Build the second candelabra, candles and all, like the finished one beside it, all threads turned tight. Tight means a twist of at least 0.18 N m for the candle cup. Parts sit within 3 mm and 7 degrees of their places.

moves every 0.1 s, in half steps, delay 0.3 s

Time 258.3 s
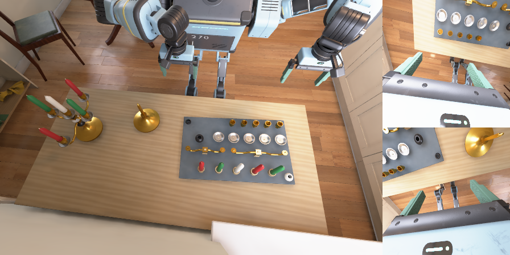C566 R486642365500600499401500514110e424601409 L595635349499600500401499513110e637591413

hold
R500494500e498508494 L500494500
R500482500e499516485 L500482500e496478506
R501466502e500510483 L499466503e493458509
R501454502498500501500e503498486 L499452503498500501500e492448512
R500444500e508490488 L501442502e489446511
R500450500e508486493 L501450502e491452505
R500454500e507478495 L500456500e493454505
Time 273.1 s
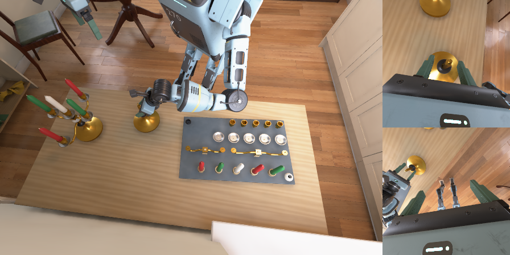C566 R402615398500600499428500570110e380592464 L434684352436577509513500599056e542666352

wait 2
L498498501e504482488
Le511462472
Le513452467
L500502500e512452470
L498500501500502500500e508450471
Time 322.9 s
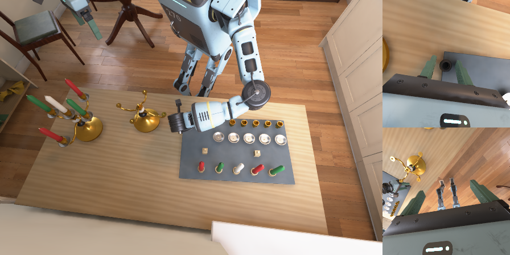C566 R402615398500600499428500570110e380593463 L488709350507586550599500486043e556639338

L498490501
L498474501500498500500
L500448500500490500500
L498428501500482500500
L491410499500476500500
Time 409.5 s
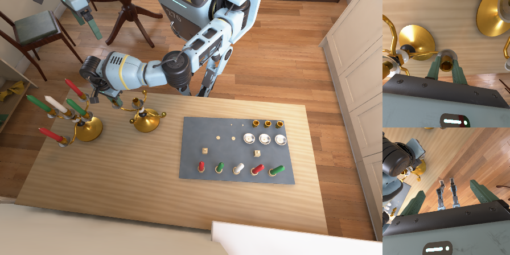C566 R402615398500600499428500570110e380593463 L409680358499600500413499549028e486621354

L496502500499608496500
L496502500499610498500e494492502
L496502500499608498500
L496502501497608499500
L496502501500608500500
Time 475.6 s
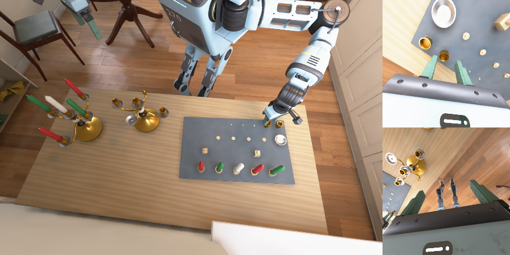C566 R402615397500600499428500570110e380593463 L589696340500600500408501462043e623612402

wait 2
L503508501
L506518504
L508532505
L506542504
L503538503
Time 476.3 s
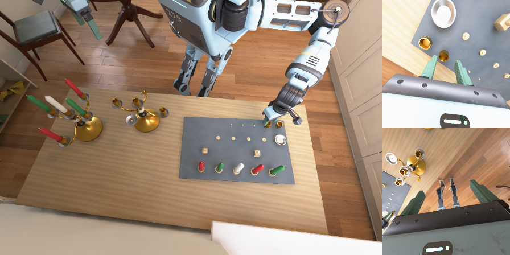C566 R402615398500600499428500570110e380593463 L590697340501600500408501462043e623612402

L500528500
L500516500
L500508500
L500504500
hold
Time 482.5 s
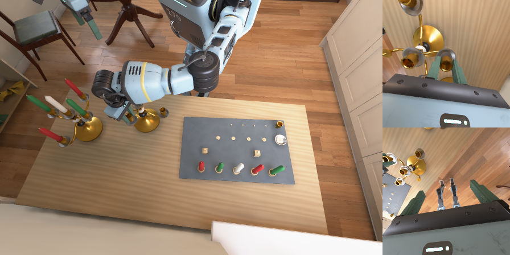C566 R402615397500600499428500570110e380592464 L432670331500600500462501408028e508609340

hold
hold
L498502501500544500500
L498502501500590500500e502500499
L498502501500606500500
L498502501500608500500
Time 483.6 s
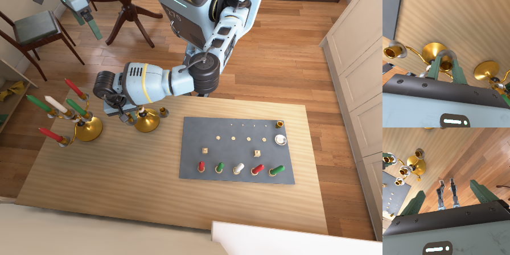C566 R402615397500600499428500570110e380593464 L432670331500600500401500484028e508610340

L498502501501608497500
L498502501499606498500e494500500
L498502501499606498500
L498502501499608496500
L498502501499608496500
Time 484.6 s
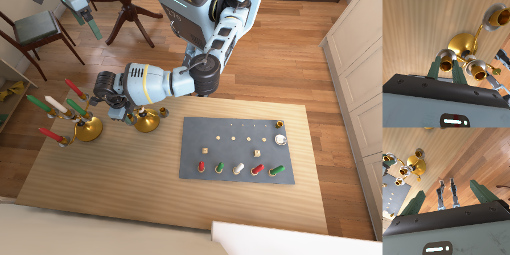C566 R402614398499600499428500570110e380592464 L432671331499600500535500594028e508611340

L498502501499608498500
L500502500499608498500e500500500
L498502501500608500500
L498502501499606498500
L498502501499606498500e501500502
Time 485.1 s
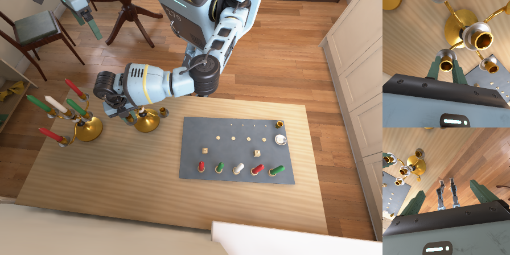C566 R402615398500600499428500570110e380593464 L432671331500600500595500531028e508612340

L500502500499608498500
L500502500499608498500
L500502500499606498500e494500500
L500502500499598498500
L498502501499562498500
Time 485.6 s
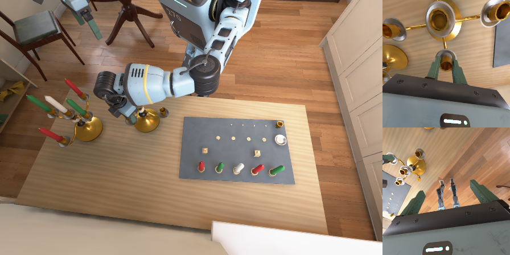C566 R402615397500600499428500570110e380592464 L432671331499600500570501429028e509613339

hold
L498502501499504498500
hold
hold
L500500500500500500500
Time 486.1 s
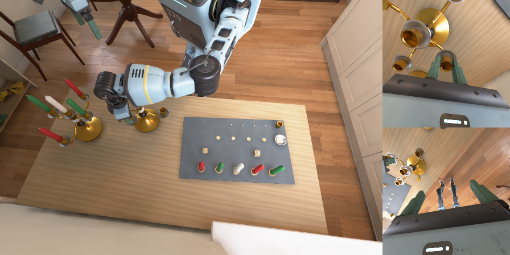C566 R402615397500600499428500570110e380592464 L432671331499600501530501405028e508613339

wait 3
L498502501499454498510
L498502501499408498509
L498502501500392500500e498498501
L500502500498392501500
L502500499498390501500
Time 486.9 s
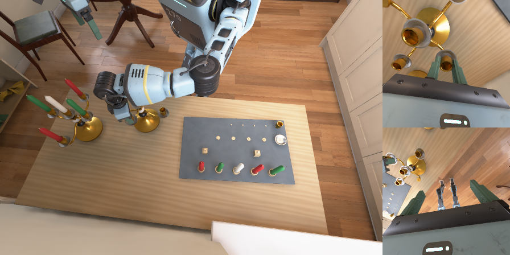C566 R402615397500600499428500570110e380592464 L432671331500600501542501409028e508613340

L500500500501390502500e502498499
L500500500501392502500
L499500498498392501500
L500500500498392501500e498496501
L500500500500392500500
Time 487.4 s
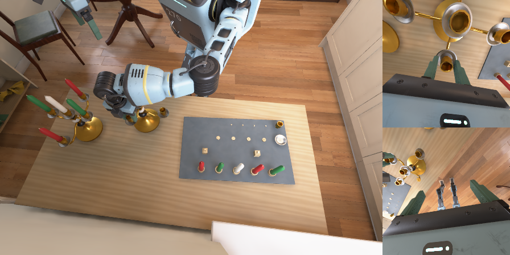C566 R402615398500600499428500570110e380592464 L432671332500600500599501488037e508613340

L500498500501392502500
L500502500501392502500e500498500
L500500500500390500500
L500500500500390500500
L500500500498392501500e502498499
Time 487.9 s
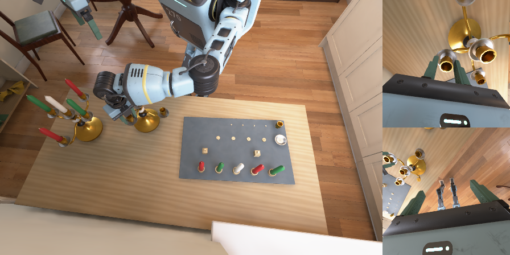C566 R402615398500600499428500570110e380592464 L432671332500600500563500578037e508613340

L500500500499392503500
L500500500501392502500
L502500499500392500500e501496502
L500500500500392500500
L498498501499392503500
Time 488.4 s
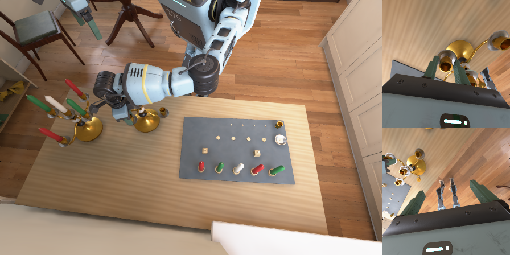C566 R402615398500600499428500570110e380593464 L432671332500600500458500591037e508612340

L501504502498392501500e500498500
L500500500500392500500
L500498500501392502500
L500500500499390503500e502496499
L502500499498390501500
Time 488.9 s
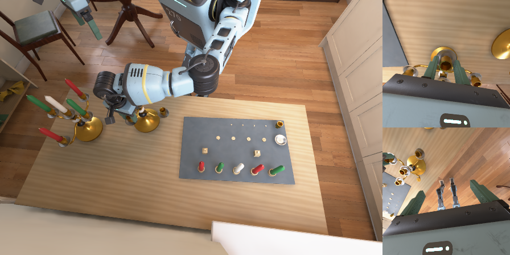C566 R402615397500600499428500570110e380592464 L432671332501600499401501512037e508612340

L500500500500392500500
L500502500501392502500e500498500
L500500500499400503500
L500498500498438501500
L500502500500478500500
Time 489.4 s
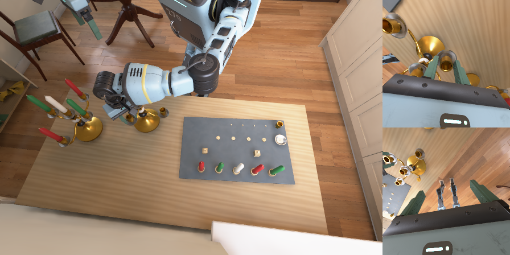C566 R402615398500600499428500570110e380592464 L432671331501600500430501428037e508612340

hold
L500500500
L500500500500508500481
L500500500500544500500
L500500500500584500500
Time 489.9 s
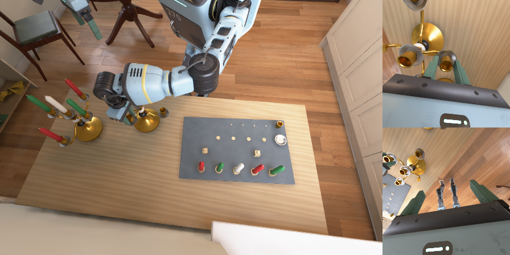C566 R402615397500600499428500570110e380592464 L432671331500600500472500404037e508611340

L500500500501604497500e500498500
L500500500501608497500
L500500500499610498500
L500500500501610497500e501498502
L500500500501608497500
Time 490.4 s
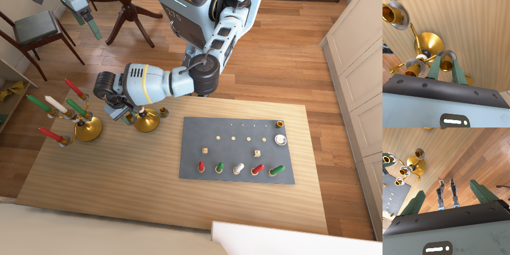C566 R402615398500600499428500570110e380593463 L432671332500600500421500439028e508612340

L499500498501608497500
L499500498499608498500
L499500498499608498500e498496501
L499500498499608498500
L497500499499610498500
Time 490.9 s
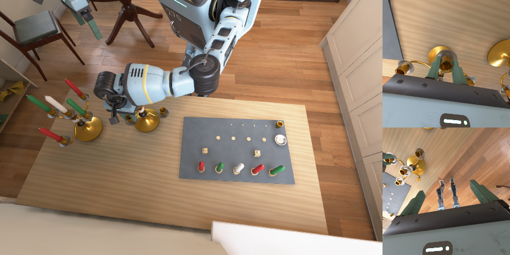C566 R402615398500600499428500570110e380592464 L432671332500600500406500535028e508613340

L497500499499610498500
L497500499499608498500e496496501
L498500501499608498500
L498500501499610498500
L498500501499610498500
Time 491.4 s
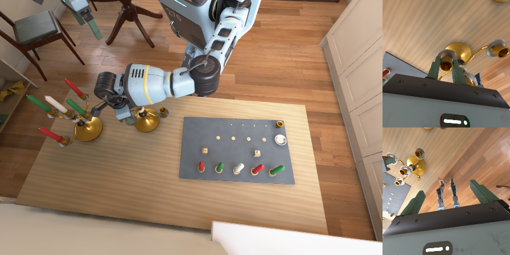C566 R402615397500600499428500570110e380592464 L432671331499600501481499598028e508612340

L498500501499608498500e498496501
L498500501500608500500
L498500501500608500500
L498500501499610498500
L498500501499610498500e496496501
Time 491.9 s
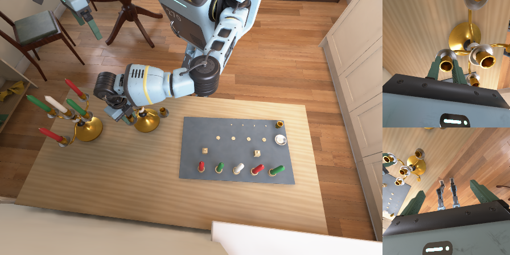C566 R402615397500600499428500570110e380593463 L432671331500600500573500568028e508613339

L499500503501608497500
L499500503501608497500
L499500503501608497500
L501500502499608498500e498496501
L501500502499610498500
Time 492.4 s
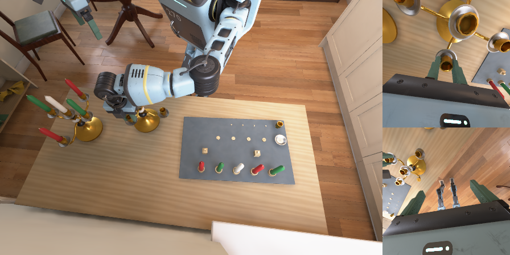C566 R402615397500600499428500570110e380592464 L432671331499600500599501483028e508613339

L501500502499602498500
L501500502499564498500
hold
L500500500499504498500
hold
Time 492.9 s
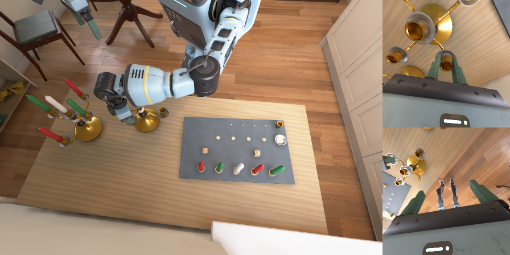C566 R402615397500600499428500570110e380592464 L432671331499600501540501408027e508613340

hold
L500500500500454500510e500494500
L500500500500408500509
L500500500498392501500
L500500500498392501500e500498500
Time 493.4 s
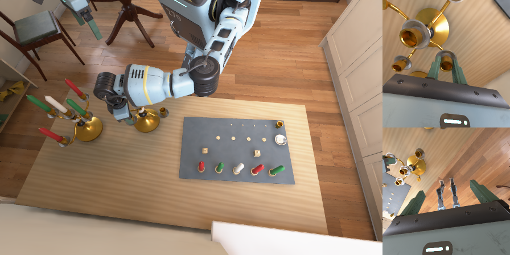C566 R402615397500600499428500570110e380592464 L432671331500600501534501406027e508613340

L500500500500392500500
L500500500500392500500
L500502500500392500500e504496500
L500500500499392503500
L500498500499392503500
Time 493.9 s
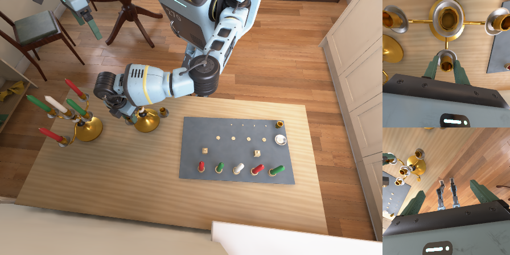C566 R402615398500600499428500570110e380592464 L432671331500600500595500468036e508613340

L500500500500392500500e503498501
L502500499500390500500
L500500500500390500500
L500500500501392502500e500498500
L500500500499392503500
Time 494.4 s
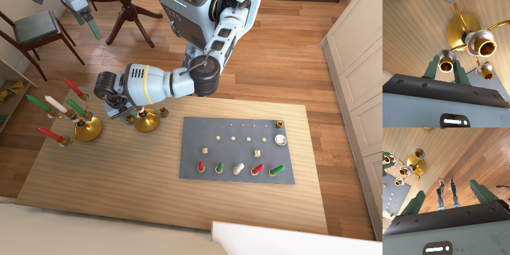C566 R402615398500600499428500570110e380592464 L432671331500600500571500571036e508613340

L500498500498392501500
L500502500500392500500e498498501
L500500500501392502500
L500500500501392502500
L500500500500392500500e496496501
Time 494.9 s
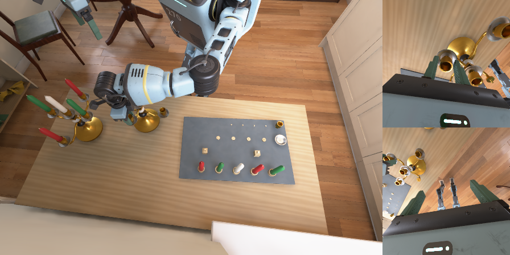C566 R402615397500600499428500570110e380592464 L432671331500600499487501599036e508613340

L500500500498390501500
L500498500498390501500
L500502500501392502500e500498500
L500502500501392502500
L500498500498392501500
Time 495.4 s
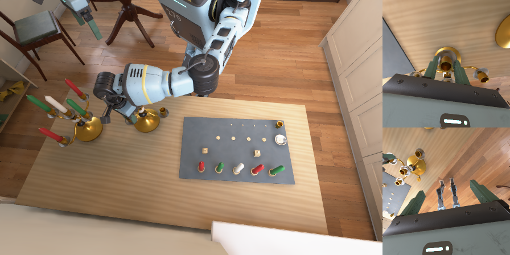C566 R402615398500600499428500570110e380593464 L432671331500600499405501531036e508612340

L500500500498392501500e500498500
L500500500499392503500
L500500500501392502500
L500500500501400502500e500496500
L500500500500436500500
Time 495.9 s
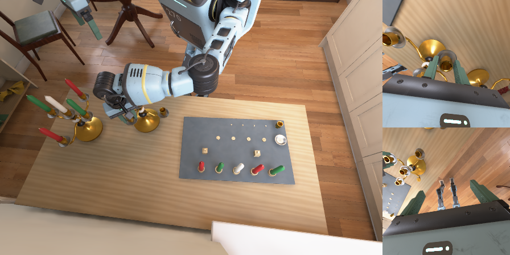C566 R402615397500600499428500570110e380593464 L432671331501600500417500444036e508612340

L501500502500476500500
hold
L500500500
hold
hold
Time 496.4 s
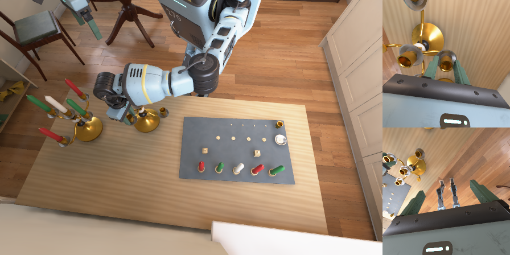C566 R402615398500600499428500570110e380593464 L432671332500600500472501404036e508611340

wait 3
L498498501500546500481
L498500501500590500500
L500500500499606498500e498500501
L500502500499608498500
L499502498501610497500
L499502498501610497500e498500501
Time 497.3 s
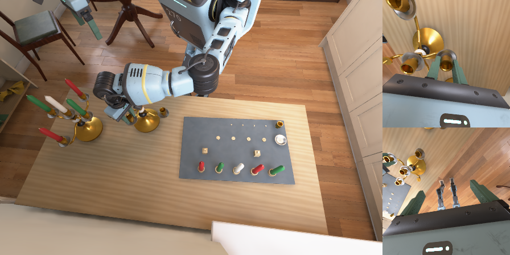C566 R402615397500600499428500570110e380592464 L432671332500600500435500424028e508612340

L499502498501608497500
L499502498501608497500
L499502498501608497500e498500501
L497502499499608498500
L497502499499610498500
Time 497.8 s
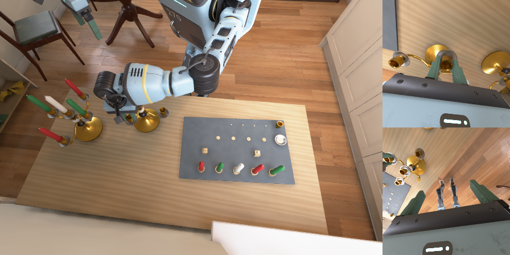C566 R402615398500600499428500570110e380593463 L432671332500600500401500516028e508612340

L497502499499610498500e494498502
L497502499499608498500
L496502500499608496500
L496502500499608496500
L496502500499608498500e496498501
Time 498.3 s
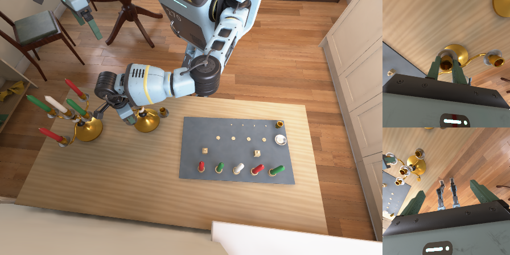C566 R402614397499600499428500570110e380592464 L433671332499600500462499592028e509612339

L496502500500610500500
L496502501500610500500
L496502501500608500500
L496502501499608498500e496496501
L497502503499610498500
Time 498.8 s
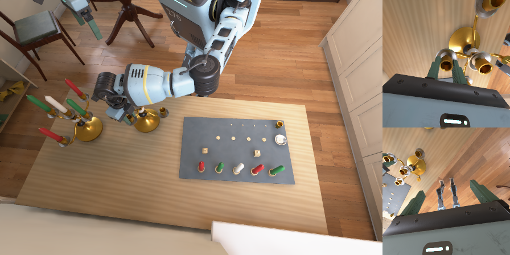C566 R402615398500600499428500570110e380592464 L432671331500600500550500587028e508613340

L497502503499610498500
L497502503502608499500
L499502503502608499500e498498501
L499502503501610497500
L499502503501610497500
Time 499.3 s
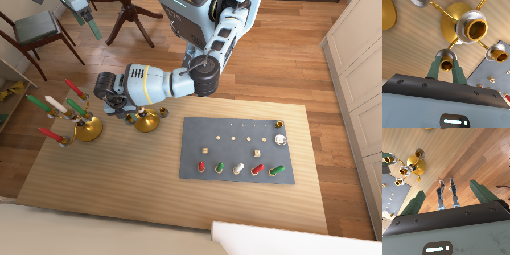C566 R402615397500600499428500570110e380592464 L432671331500600500600500493028e508613340

L499502503501608497500
L501502502501600497500e496498501
L501502502499564498500
L501502502499524498500
hold
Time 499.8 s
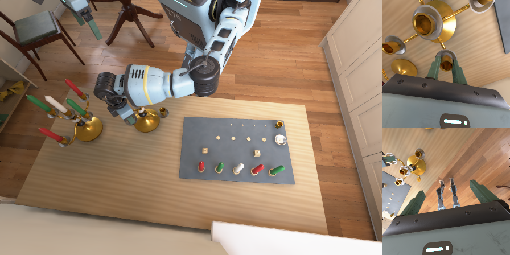C566 R402615397500600499428500570110e380592464 L432671331499600501548501412028e508613340

hold
L501502502499456498510
L501502502499414498509
L500500500500398500500e496496500
L499498498498398501500
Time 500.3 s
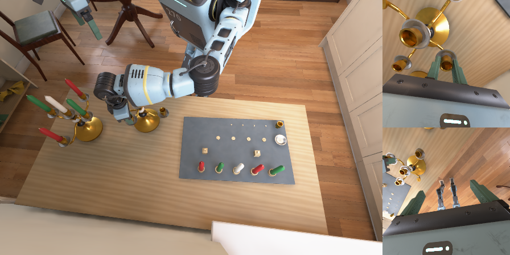C566 R402615397500600499428500570110e380592464 L432671331499600501533501406029e508613340

L499498498498396501500
L500500500500396500500e498498501
L500502500501398502500
L500500500499398503500
L500498500498398501500e500496500
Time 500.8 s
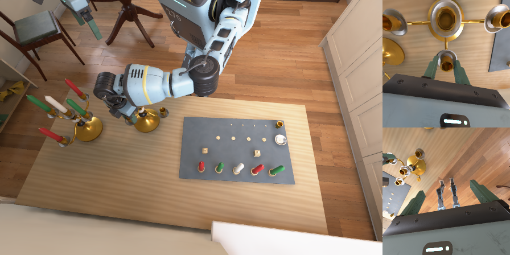C566 R402615398500600499428500570110e380592464 L432671332500600500593500463037e508613340

L500500500500398500500
L500500500500396500500
L500500500501396502500e500498500
L500500500501398502500
L502500499500398500500
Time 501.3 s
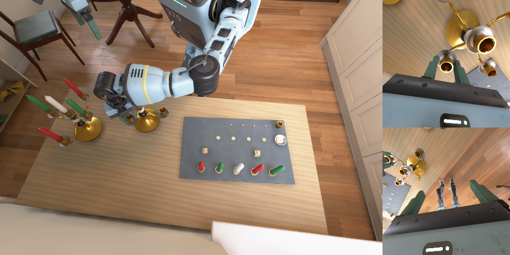C566 R402615398500600499428500570110e380593463 L432672332500600500584500555037e508613340

L500502500500396500500e498498501
L498500501498396501500
L500498500498398501500
L500500500501398502500e500496500
L500500500501398502500
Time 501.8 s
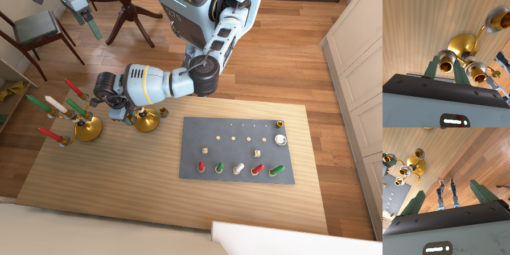C566 R402615397500600499428500570110e380593464 L432672332500600500502500600037e508613340

L502500499498398501500
L500502500500398500500
L500500500501396502500e500496500
L500500500499396503500
L500498500498398501500
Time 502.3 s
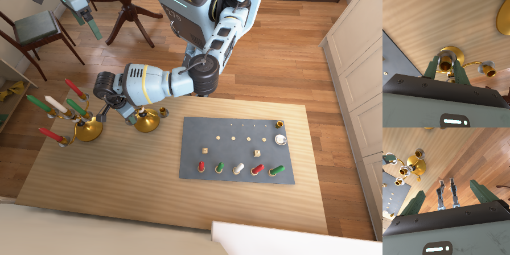C566 R402615397500600499428500570110e380592464 L432672332500600500419501559037e508612340

L500502500500398500500e498498501
L500500500501404502500
L500500500500440500500
L500500500500478500500
hold
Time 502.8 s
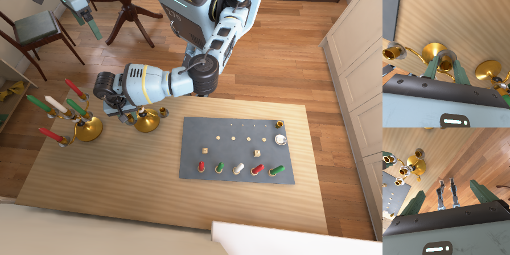C566 R402615398500600499428500570110e380593464 L432672331501600500409500459037e508612340

hold
L500500500500544500481
L500500500500586500500
L500500500499602498500e500498500
L499500498499604498500
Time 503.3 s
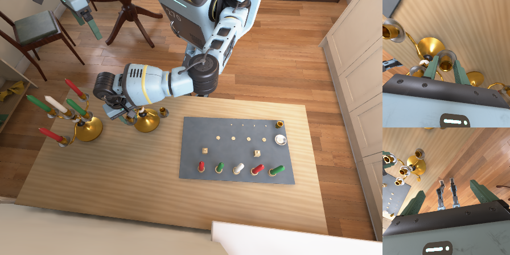C566 R402615398500600499428500570110e380592464 L432672331500600500418500443037e508612340

L499500498500604500500
L499500498501602497500e496498501
L497500499501602497500
L497500499499604498500
L497500499499604498500
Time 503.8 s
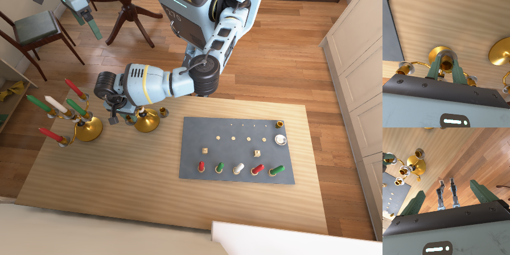C566 R402615398500600499428500570110e380592463 L432672332500600500407500538028e508612340

L497500499499602498500e496496501
L497500499499602498500
L496500500499604498500
L496500500499604498500
L496500500499604498500e496496501
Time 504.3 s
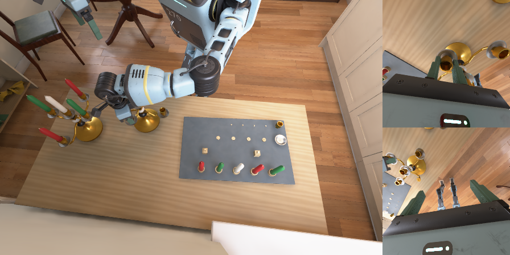C566 R402615397499600499428500570110e380592464 L432672332499600500477500597028e509613339

L496500501499604498500
L496500501500598500500
L501500497498460501500
L501500497
hold
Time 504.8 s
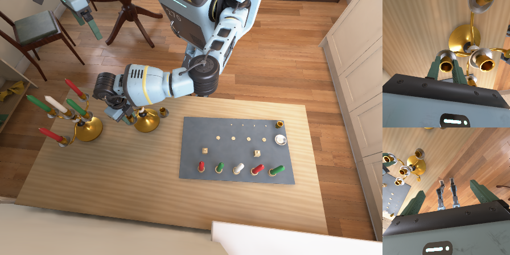C566 R402615398500600499428500570110e380593464 L432672332500600501560499580028e508613340

hold
hold
L502500499500514500500
L502500499500530500500e502494499
L502500499500538500500
